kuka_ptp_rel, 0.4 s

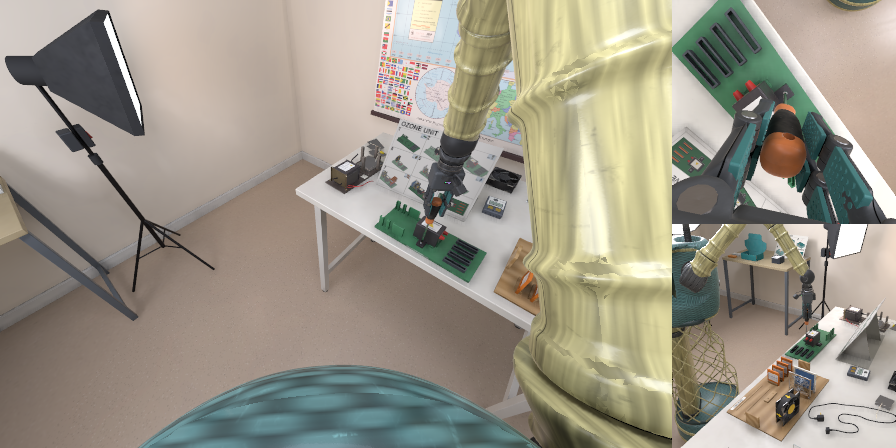R joints 140 -6 -19 109 28 -34 154, 704 -345 202, 3 -2 -100, 15 99 -2, 31. Torso joints 801. Camera 131 -5 731, 70 -4 -72, -5 -100 0

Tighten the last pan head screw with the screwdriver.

PTP_REL {A1 1.78, A2 5.35, A3 4.08, A4 -0.02, A5 -10.55, A6 2.01, A7 -17.06}
GRIP(21.7)
